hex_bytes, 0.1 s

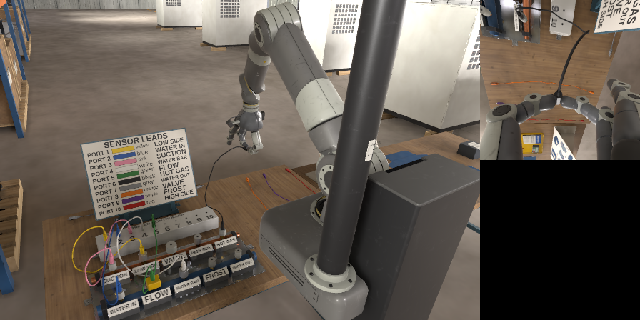R 50 582 1240, -1 100 10, -52 -9 85, 6, tips 0 -19 158, 30 95 177, 0 10 161, -30 95 176. Base. Camera 898, 1 45 89, 100 -3 0

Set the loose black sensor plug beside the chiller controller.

91F7F87A0806884832FFF800800800800800800800800800800800800800800800
